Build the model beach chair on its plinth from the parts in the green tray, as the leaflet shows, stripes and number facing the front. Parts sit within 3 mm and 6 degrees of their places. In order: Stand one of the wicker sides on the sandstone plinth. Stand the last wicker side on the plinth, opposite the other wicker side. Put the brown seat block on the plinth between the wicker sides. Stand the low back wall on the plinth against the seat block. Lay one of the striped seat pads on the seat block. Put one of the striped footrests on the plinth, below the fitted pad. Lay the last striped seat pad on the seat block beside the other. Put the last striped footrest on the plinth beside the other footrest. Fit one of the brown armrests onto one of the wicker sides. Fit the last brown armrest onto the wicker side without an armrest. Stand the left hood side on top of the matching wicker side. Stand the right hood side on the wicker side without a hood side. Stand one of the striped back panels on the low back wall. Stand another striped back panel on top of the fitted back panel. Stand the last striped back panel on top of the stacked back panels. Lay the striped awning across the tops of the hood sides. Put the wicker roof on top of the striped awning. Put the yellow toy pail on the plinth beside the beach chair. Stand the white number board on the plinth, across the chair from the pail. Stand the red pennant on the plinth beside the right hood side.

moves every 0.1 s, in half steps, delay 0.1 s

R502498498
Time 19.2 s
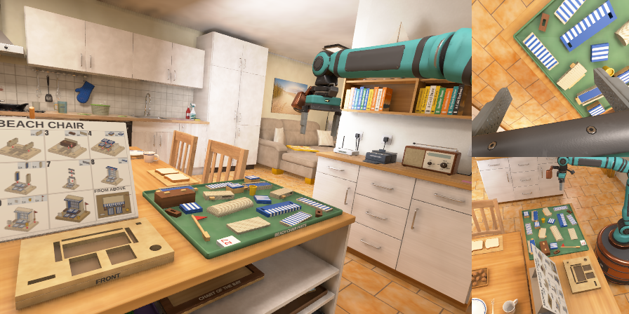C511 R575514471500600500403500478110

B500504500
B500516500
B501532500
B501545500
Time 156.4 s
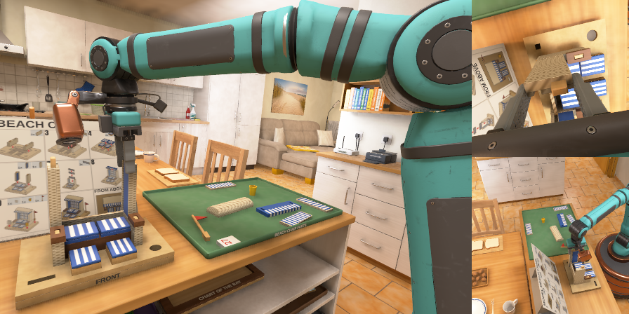C511 R441538390507600505561500421056

R502498498500500500507
hold
hold
R504488499
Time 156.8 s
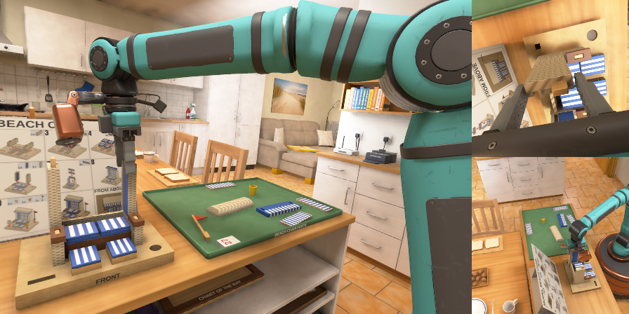C511 R441538390507600505561500421063

R504474499
R504454499
R502436498
R508430500500504500500
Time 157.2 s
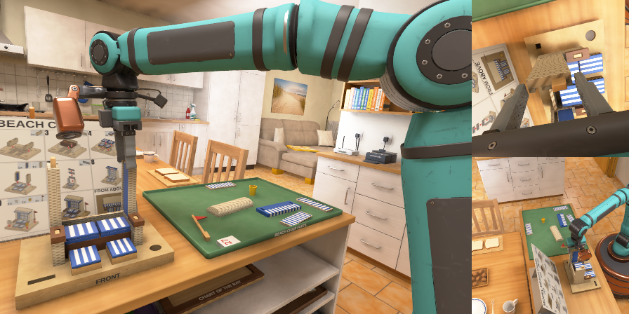C511 R441533390507600505561500421063

R522440506500514502500
R546456518502530502500
R575474531503552504500
R606490543503572506500
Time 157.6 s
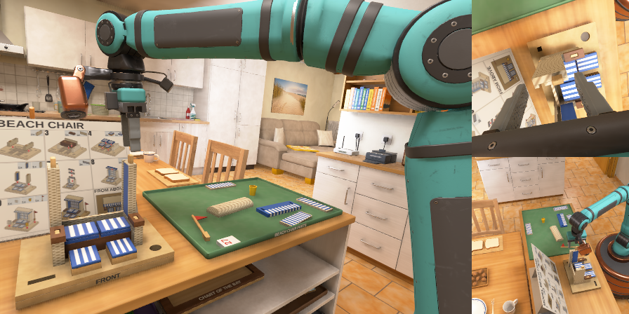C511 R447525393507600505550501413063

R630504553503590507500
R648512560505602507490
R654520562505608505500
R655526564505608505500
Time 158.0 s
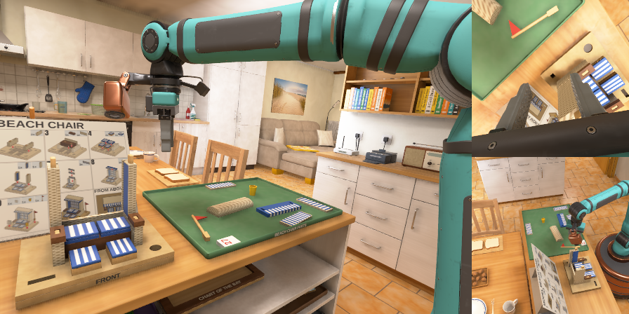C511 R471527403505600503491504400053

R655532564503608506500
R655536564503608506500
R657538564503608506500
R655542564505608503500
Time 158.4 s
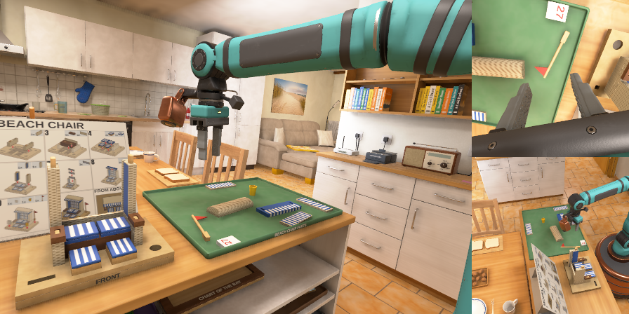C511 R493532413503600502442503419053

R655544564505608503500
R653550565503606504500
R652552563503606504500
R650556563502604502500
